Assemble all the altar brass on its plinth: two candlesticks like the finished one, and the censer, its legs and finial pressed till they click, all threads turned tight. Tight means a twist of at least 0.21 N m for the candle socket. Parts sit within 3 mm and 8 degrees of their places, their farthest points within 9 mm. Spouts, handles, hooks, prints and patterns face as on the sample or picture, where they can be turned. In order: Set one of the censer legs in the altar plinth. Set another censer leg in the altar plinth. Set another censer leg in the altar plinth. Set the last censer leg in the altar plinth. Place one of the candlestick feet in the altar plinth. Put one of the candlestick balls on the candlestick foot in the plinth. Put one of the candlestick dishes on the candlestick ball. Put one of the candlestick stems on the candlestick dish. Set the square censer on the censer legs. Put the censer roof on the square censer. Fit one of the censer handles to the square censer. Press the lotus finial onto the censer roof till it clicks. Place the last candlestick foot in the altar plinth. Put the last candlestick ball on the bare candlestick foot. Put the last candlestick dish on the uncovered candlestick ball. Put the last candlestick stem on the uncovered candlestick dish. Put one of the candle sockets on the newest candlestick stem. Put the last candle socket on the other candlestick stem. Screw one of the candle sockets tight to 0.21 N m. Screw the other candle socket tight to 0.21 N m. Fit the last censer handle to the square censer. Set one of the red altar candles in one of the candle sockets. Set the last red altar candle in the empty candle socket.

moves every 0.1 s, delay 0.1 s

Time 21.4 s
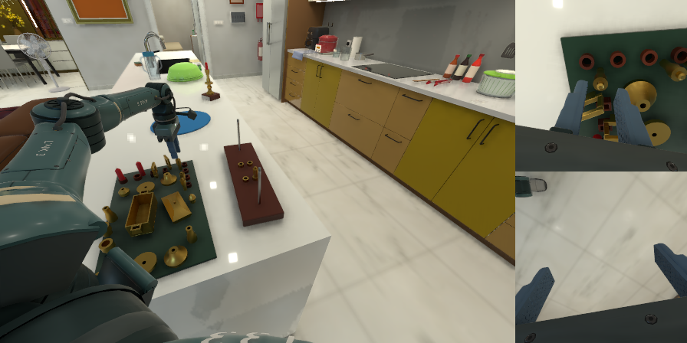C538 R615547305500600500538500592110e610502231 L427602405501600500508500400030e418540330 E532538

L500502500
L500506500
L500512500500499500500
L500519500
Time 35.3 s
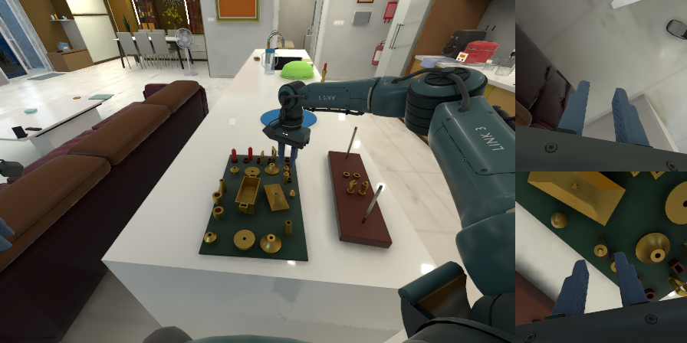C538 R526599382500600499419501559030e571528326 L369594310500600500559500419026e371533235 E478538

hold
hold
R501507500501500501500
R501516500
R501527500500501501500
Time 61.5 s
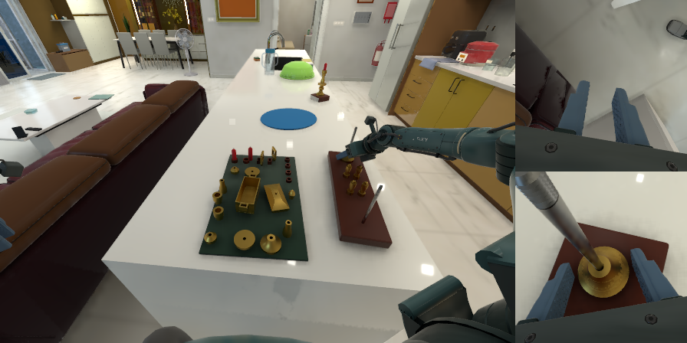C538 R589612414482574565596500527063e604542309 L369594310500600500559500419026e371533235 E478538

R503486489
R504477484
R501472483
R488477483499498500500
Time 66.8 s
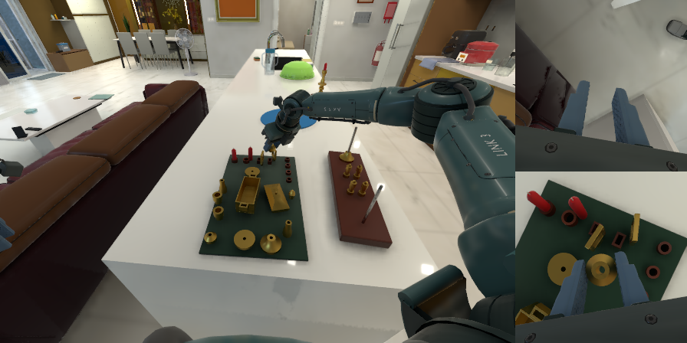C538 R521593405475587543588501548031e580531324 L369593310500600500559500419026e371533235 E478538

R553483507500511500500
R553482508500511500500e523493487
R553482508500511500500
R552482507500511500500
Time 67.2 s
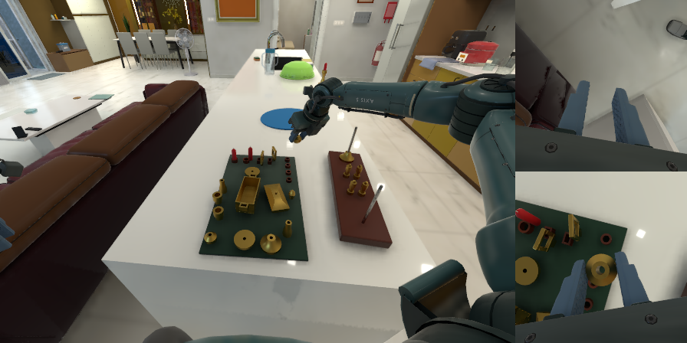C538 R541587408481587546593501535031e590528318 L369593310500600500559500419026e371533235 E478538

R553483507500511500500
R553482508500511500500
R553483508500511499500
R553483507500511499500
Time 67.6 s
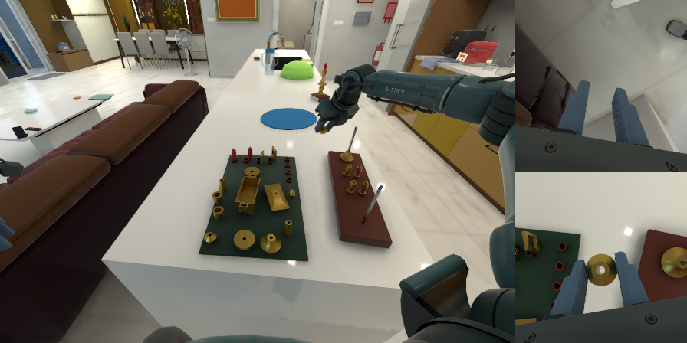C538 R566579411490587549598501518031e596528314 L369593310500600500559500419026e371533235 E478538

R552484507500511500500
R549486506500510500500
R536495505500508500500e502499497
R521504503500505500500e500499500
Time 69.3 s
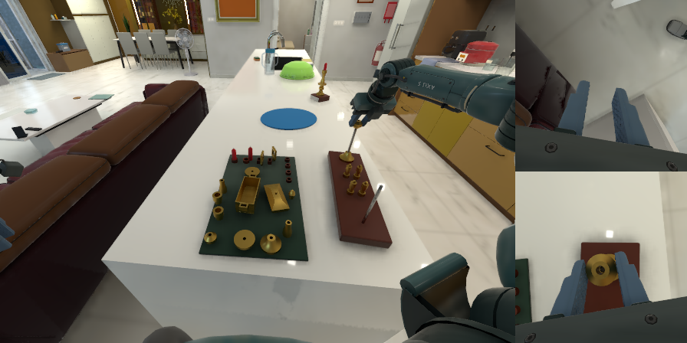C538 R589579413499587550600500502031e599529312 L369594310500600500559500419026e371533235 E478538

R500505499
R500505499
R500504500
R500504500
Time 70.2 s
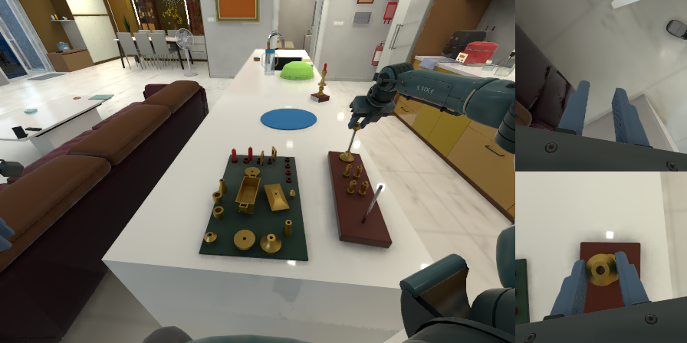C538 R589581413498587550600500502031e599530312 L370594310500600500559500419026e371534235 E478538

R501501500498500500500
R500500500
R500501499
hold
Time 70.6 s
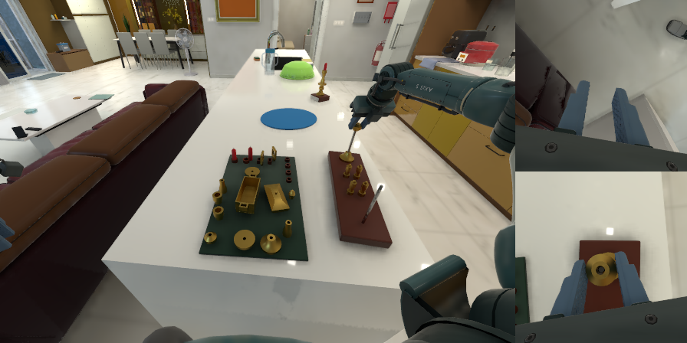C538 R589581413498587548600501502031e599530313 L369594310500600500559500419026e371533235 E478538

R500501500
hold
hold
hold
R500508499
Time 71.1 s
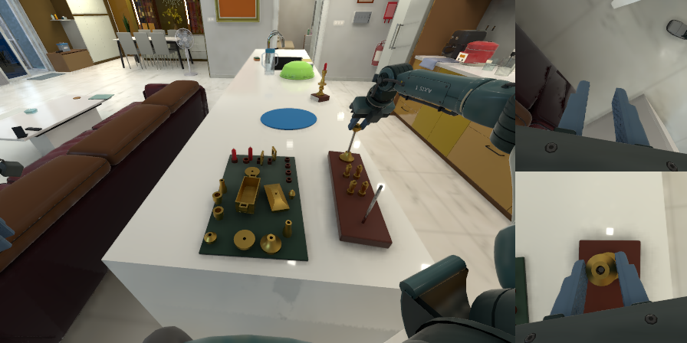C538 R589582413498588548600501502031e599530313 L369594310500600500559500419026e371533235 E478538

R500519500
R501531500501500500500
R501537500
R500536499
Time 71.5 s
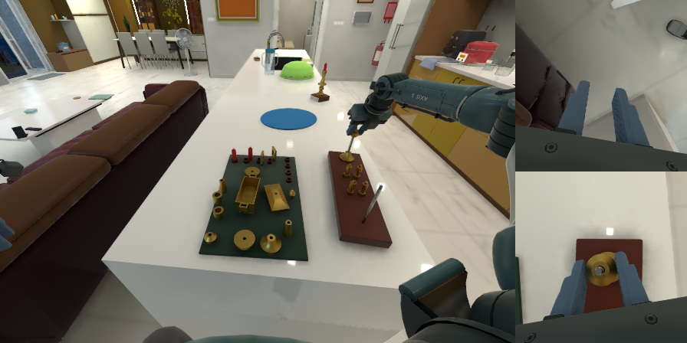C538 R589591413498587549600500502031e599534313 L369594310500600500559500419026e371533235 E478538

R500531500
R500521500
R500513500500500500510
R500505500501500500509
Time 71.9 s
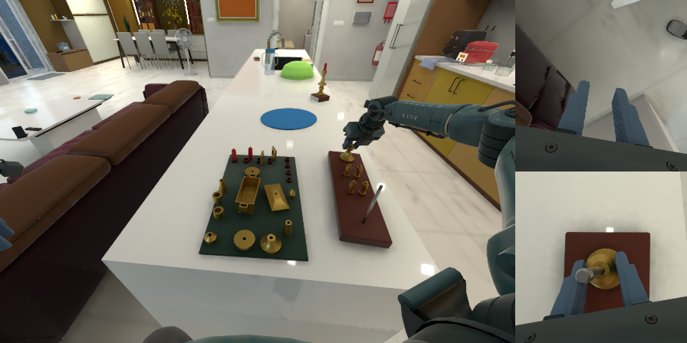C538 R589603413499587549600500502031e598538314 L369594310500600500559500419026e371533235 E478538

hold
hold
hold
hold
R501493495
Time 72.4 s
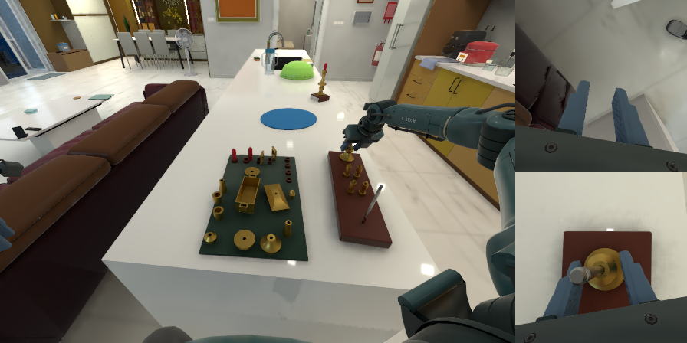C538 R589604413499587550600500502040e598538314 L369594310500600500559500419026e371533235 E478538

R499485490
R491481481500496500500
R482483473499492500500
R471492468499487500500e520495479
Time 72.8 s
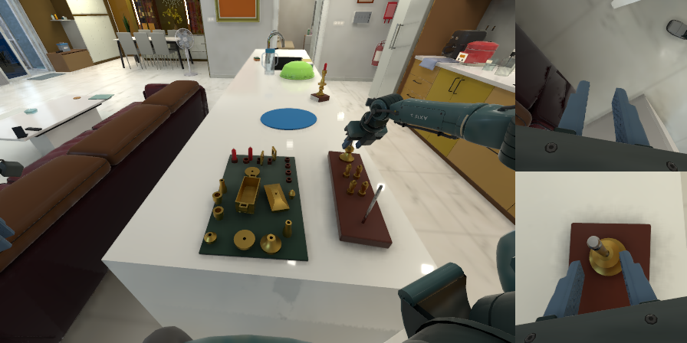C538 R584596404495587549599500510040e605535308 L369594310500600500559500419026e371533235 E478538

R461501466500483500500e516498483
R456506465500480500500
R456507464499480501527
R457506464499480501500
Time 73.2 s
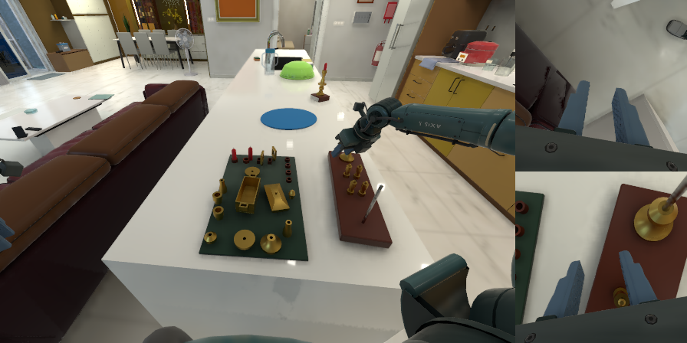C538 R565598390481587546593501537046e611536301 L369593310500600500559500419026e371533235 E478538

R458507464500480500500
R457506464500480500500
R457506464499481501500
R457506464499481501500
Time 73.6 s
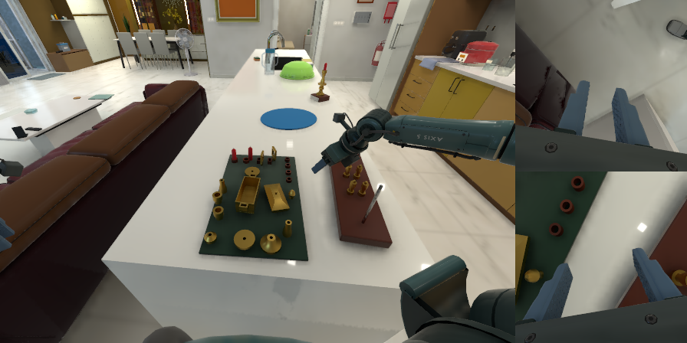C538 R550600376470587540581501559067e613537299 L369593310500600500559500419026e371533235 E478538

R458506463500480500500e497496503
R459506463500480500500
R458506463499480501500
R459507463499481500500
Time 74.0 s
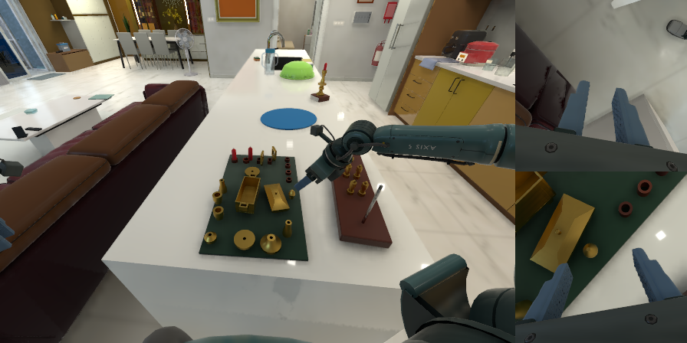C538 R532603361460587530561501580067e611536301 L369593310500600500559500419026e371533235 E478538

R458506463500481500500
R459506463500481500500
R459506463500480500500e482494518
R460505464500480501500e477493520
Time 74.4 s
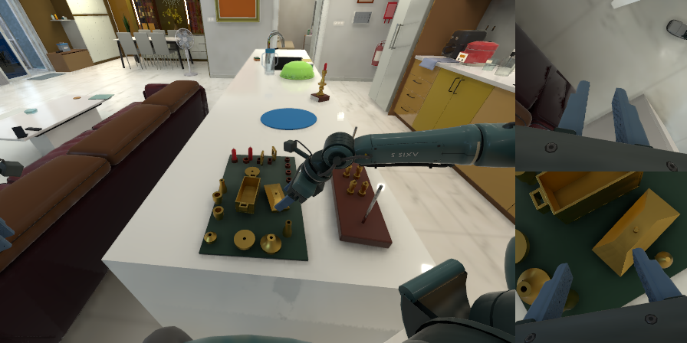C538 R514605346453587518536500593067e605535308 L369593310500600500559500419026e371533235 E478538

R460505463499481500500
R460506463499481500500
R461506464500481500500
R468504471500485501500
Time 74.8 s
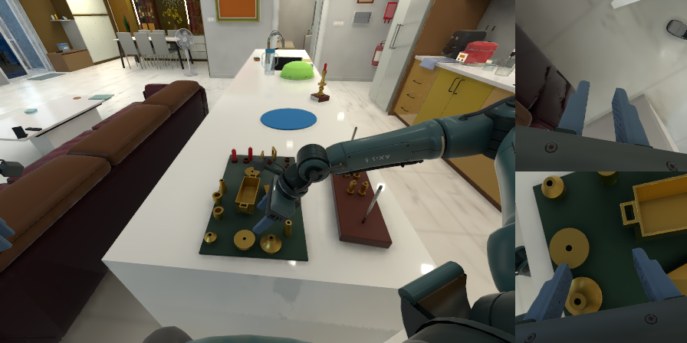C538 R497608330450587504508501600067e593534317 L369594310500600500559500419026e371534235 E478538

R478503479500489501500
R489502489
R496500496500498500500
hold
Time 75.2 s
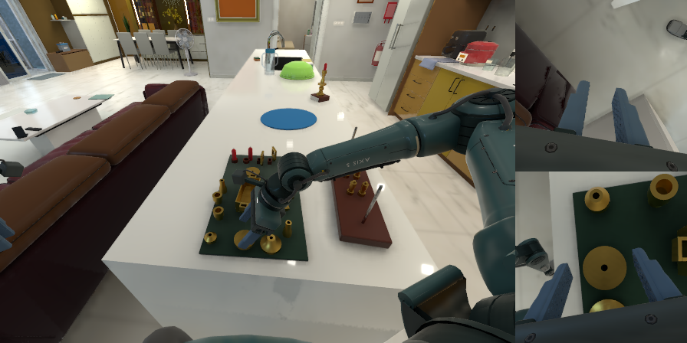C538 R491609325450587499498501600067e588534321 L369594310500600500559500419026e371534235 E478538

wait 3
R501500501
hold
R501500501
hold
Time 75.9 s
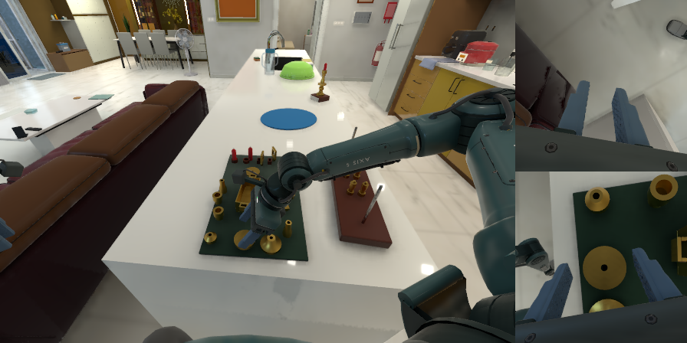C538 R491609325450587499498501600067e588534320 L369594310500600500559500419026e371534235 E478538

hold
hold
R499506500e495499502
R498512499
R499517499
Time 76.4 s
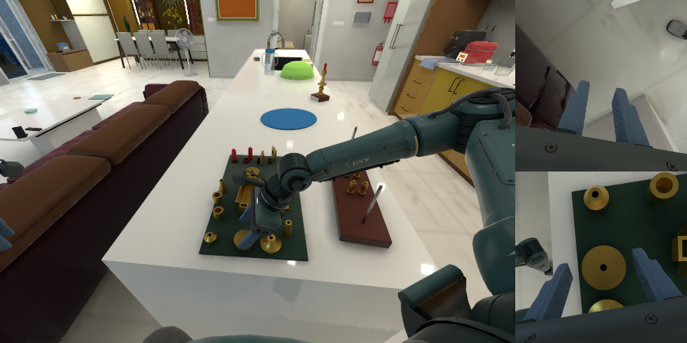C538 R491611325450587499498501600067e587534321 L369594310500600500559500419026e371533235 E478538

R500520500
R500517500
R500511500
hold
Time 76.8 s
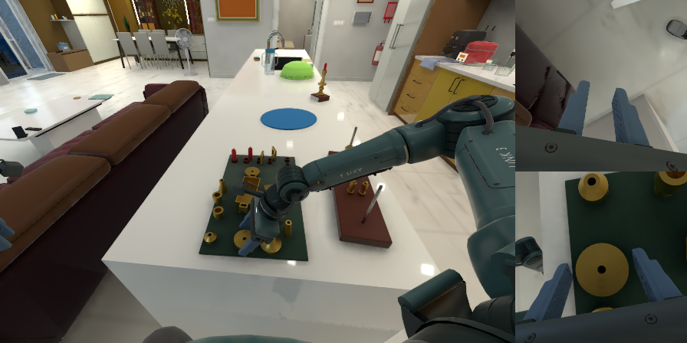C538 R491618325450587499498501600067e585537322 L369594310500600500559500419026e371533235 E478538

hold
hold
R500500500499500500460
R500500500499500500460
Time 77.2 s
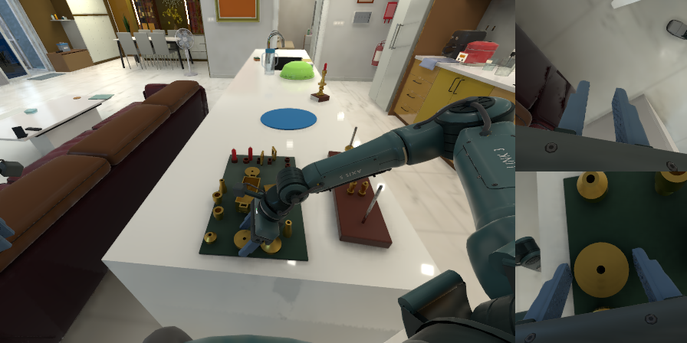C538 R491618325450587498498501600062e585537322 L369594310500600500559500419026e371533235 E478538

R500500500500500500460
R500500500501500500460
R500500500500500500490
R500500500500500500490
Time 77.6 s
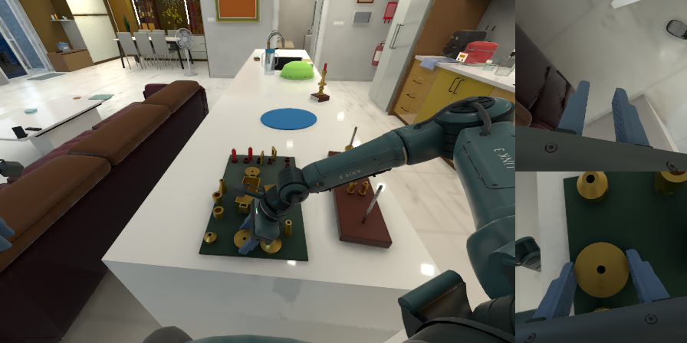C538 R491618325450587498498501600054e585537322 L369594310500600500559500419026e371533235 E478538

R500496500500500500490
R500488500
R502474502500501500500
R505461506500503500500e514482491
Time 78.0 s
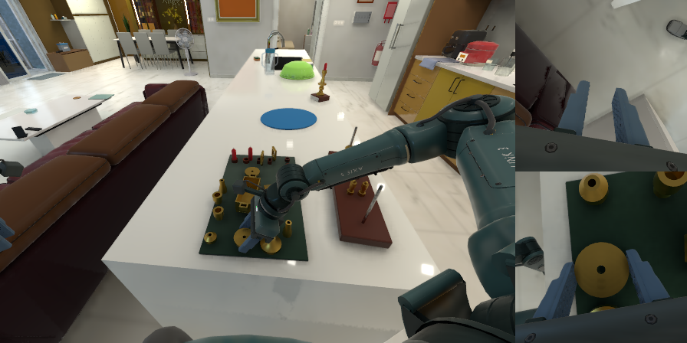C538 R491613325450587499499501600054e587535321 L369594310500600500559500419026e371533235 E478538

R513456513500507500500e520482486
R524461523500512500500e527489481
R532471531500515500500e531495478
R537481537500517500500e529500478
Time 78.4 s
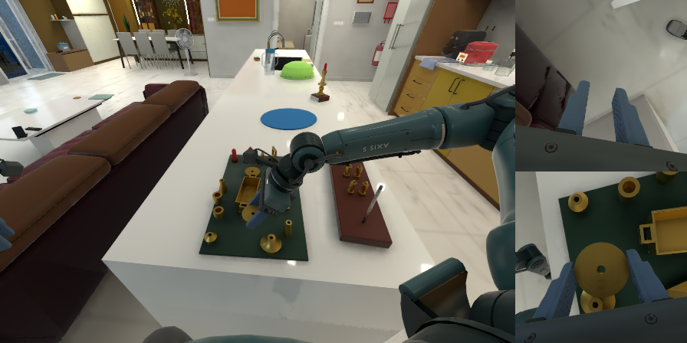C538 R500597334450587506514501599054e597530314 L369594310500600500559500419026e371534235 E478538

R539487538500519500500e525504479
R539488539500519500500e523505480
R539488538500519500500e519505482
R539487539500519500500e516503484
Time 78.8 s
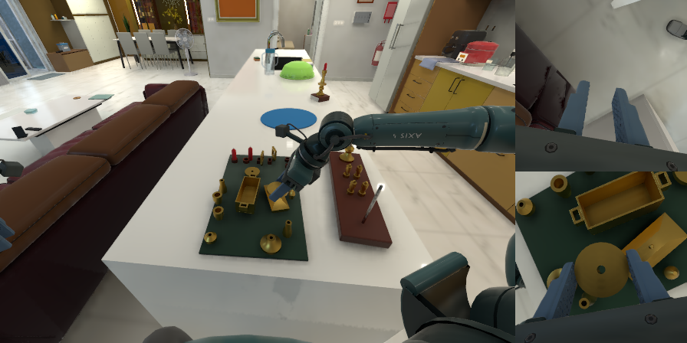C538 R517592350453586519540502591054e607532305 L369593310500600500559500419026e371533235 E478538

R539488538500519500500
R539488538501519500500
R540489538501519500500
R541488538500519500500
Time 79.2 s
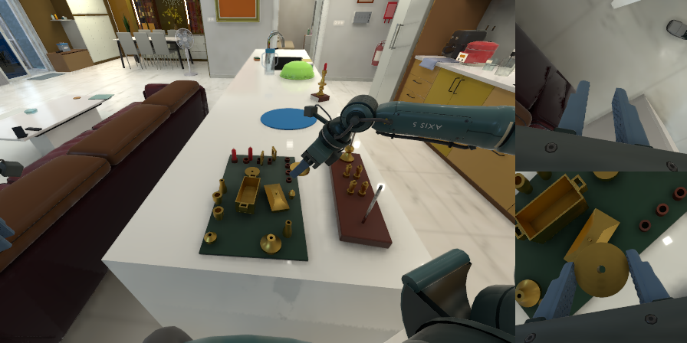C538 R536587368461586532567502575054e612534300 L369594310500600500559500419026e371533235 E478538

R540488537500519500500
R540488537500519499500
R540488537500519499500e497495503
R540487538501519500500e496494504
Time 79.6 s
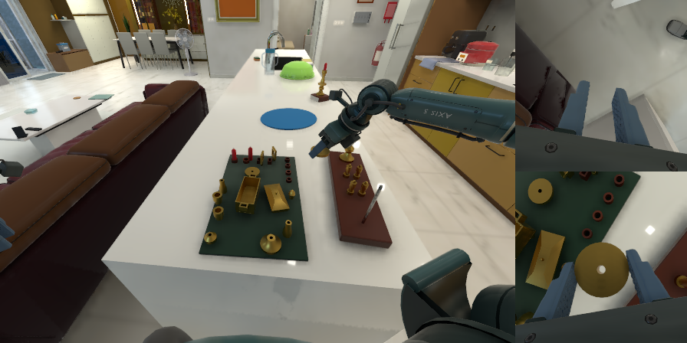C538 R553582383472587541585502553054e612533300 L369594310500600500559500419026e371534235 E478538

R541487537501519500500e494493506
R541488537500519499500
R541487536500519499500
R541488536500519500500
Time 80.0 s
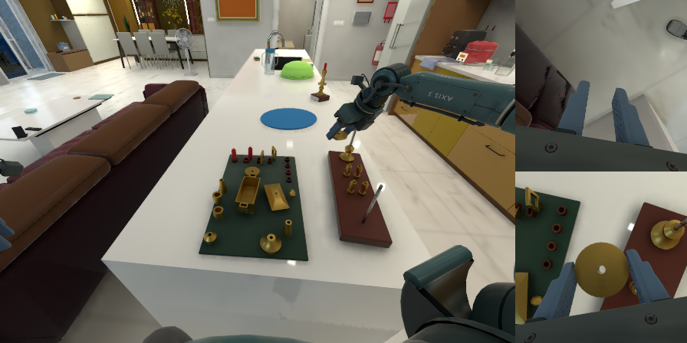C538 R571577399485587547596502528054e608530303 L369593310500600500559500419026e371533235 E478538

R541489536501518500500
R540489536501518499500
R532494529501515499500
R520503519501510500500
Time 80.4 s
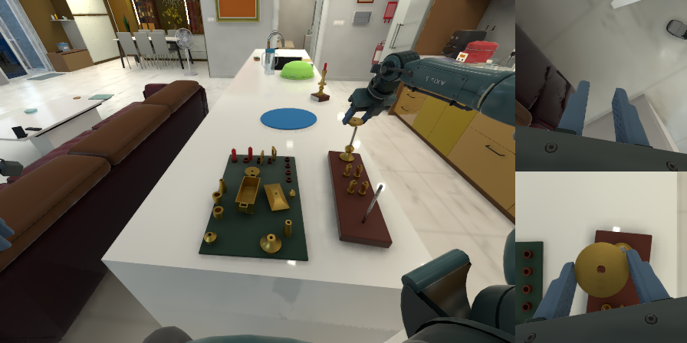C538 R587574412496587549600502505054e601528310 L369593310500600500559500419026e371533235 E478538

R510508509500505500500
R504505503
hold
hold
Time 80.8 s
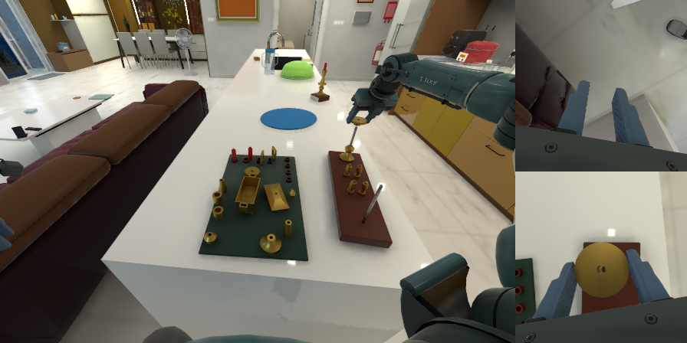C538 R588576413498587549600502502054e599529312 L369593310500600500559500419026e371533235 E478538

hold
hold
R500499499
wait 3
R500501500501500500500
R501503500
R501505500
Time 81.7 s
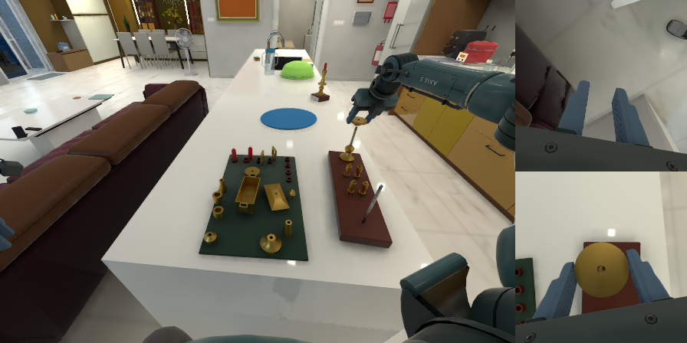C538 R588576413498587550600501502054e599529312 L369593310500600500559500419026e371533235 E478538

R500505500
R499505500
R500504500
R500504499
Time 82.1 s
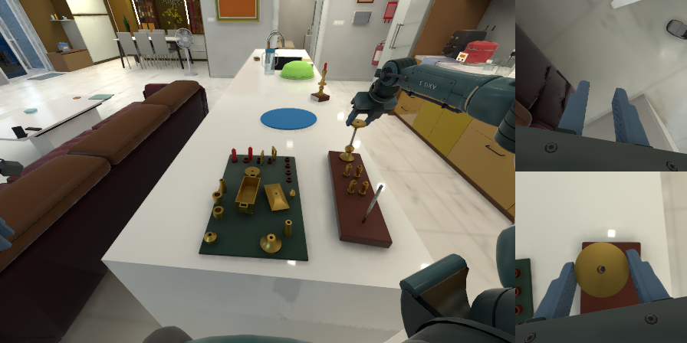C538 R588579413498587550600501502054e599530312 L369593310500600500559500419026e371533235 E478538

R500505499e501498498
R500505500
R500504500
R500504500
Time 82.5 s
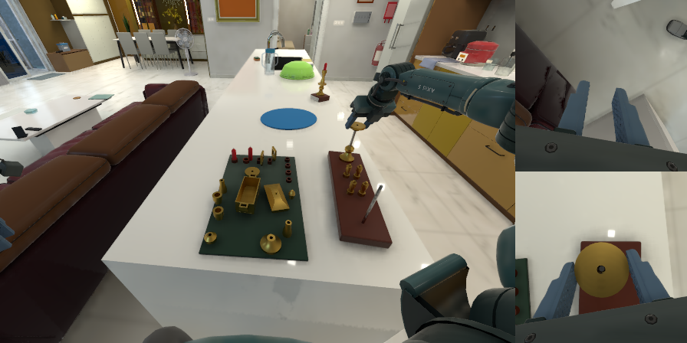C538 R589581413498587550600501502054e599530312 L369593310500600500559500419026e371533235 E478538

hold
hold
hold
hold
R500510499
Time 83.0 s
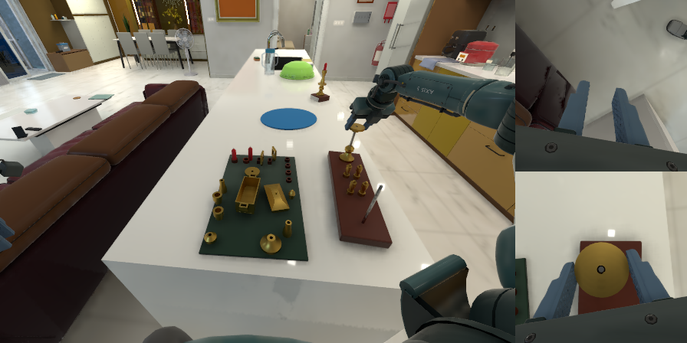C538 R589582413498587550600501502054e599530312 L369594310500600500559500419026e371533235 E478538

R500521499
R500531500
R500532500
R500525500501500500500
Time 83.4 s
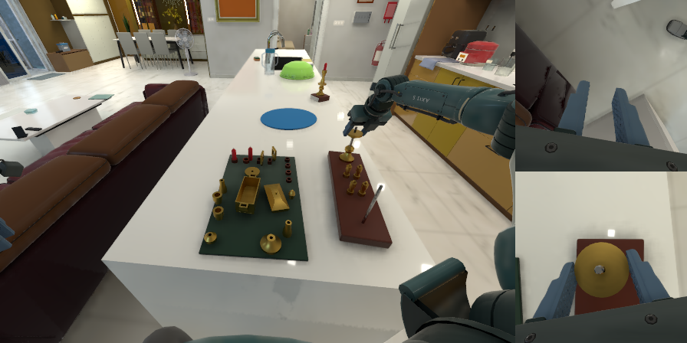C538 R589592413498587550600501502054e599534313 L369594310500600500559500419026e371533235 E478538

R500514499501500500510
R501506499500500500509
hold
R500501500
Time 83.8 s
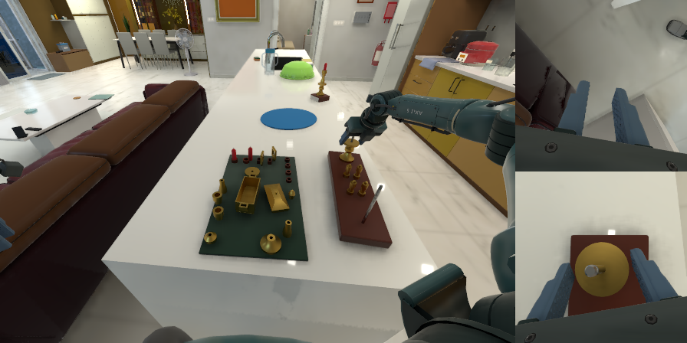C538 R589597413498586550600501502063e599536313 L369593310500600500559500419026e371533235 E478538

hold
hold
hold
R500493496
R499486490
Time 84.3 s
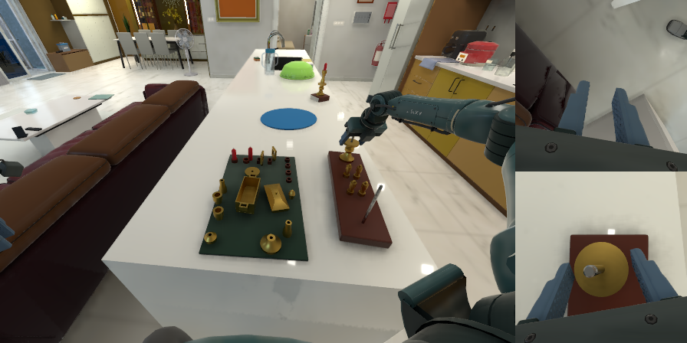C538 R589597413498587550600501502063e600535312 L369594310500600500559500419026e371533235 E478538

R495481482500496500500
R489483476500492500500
R481491472500487500500
R474500470500483500500
